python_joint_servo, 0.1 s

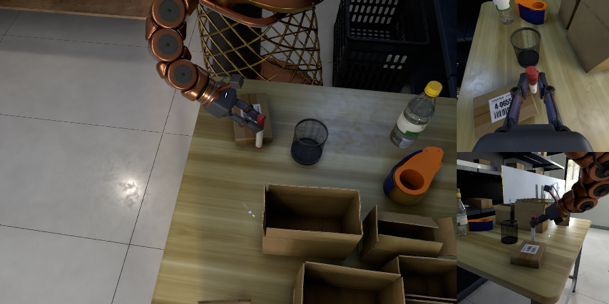R joints 60 22 20 11 34 31 57, 327 -569 117, 77 30 -56, 37 -93 1, 19. Torso joints 560. Camera 631 -1029 891, -34 39 -86, 79 61 -4
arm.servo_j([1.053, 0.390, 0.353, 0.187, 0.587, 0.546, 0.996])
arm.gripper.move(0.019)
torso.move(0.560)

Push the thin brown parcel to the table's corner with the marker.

arm.servo_j([1.060, 0.387, 0.357, 0.190, 0.569, 0.551, 0.980])
arm.gripper.move(0.000)
